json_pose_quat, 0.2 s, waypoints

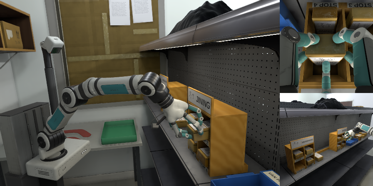R 836 -63 176, 59 27 -76, 31 79 52, 61, tips 0 -35 144, 33 -12 144, 29 35 147, -21 28 144, -44 -18 147. Base. Camera 867 -784 479, -31 93 -21, 95 30 -6
{"arm": {"position": [0.836, -0.063, 0.176], "rotation": [0.266, 0.235, 0.909, 0.219], "gripper": 0.061, "thumb": [0.000, -0.035, 0.144], "index": [0.033, -0.012, 0.144], "middle": [0.029, 0.035, 0.147], "ring": [-0.021, 0.028, 0.144], "little": [-0.044, -0.018, 0.147]}, "base": [0.000, 0.000, 0.000]}

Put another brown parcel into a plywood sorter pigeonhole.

{"arm": {"position": [0.830, -0.066, 0.176], "rotation": [0.268, 0.235, 0.908, 0.221], "gripper": 0.078, "thumb": [0.000, -0.047, 0.145], "index": [0.045, -0.015, 0.146], "middle": [0.033, 0.043, 0.146], "ring": [-0.028, 0.037, 0.145], "little": [-0.052, -0.019, 0.146]}}
